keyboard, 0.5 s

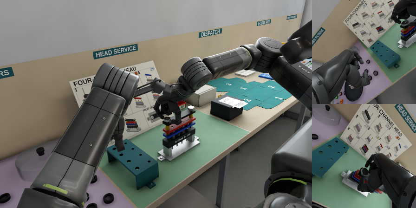R 26 394 687, 1 100 0, -69 0 72, 22, tips 16 20 107, 17 72 107, 7 43 71, -10 40 62, -21 40 56. L -120 336 477, 0 100 0, 51 0 -86, 16, tips 17 -25 106, 17 -69 107, 6 -43 74, -10 -41 66, -22 -39 60. Base. Camera 1390, -2 43 90, 100 4 0

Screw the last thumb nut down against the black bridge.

R> a2 q45 ring 0 0 3 little 0 -1 3
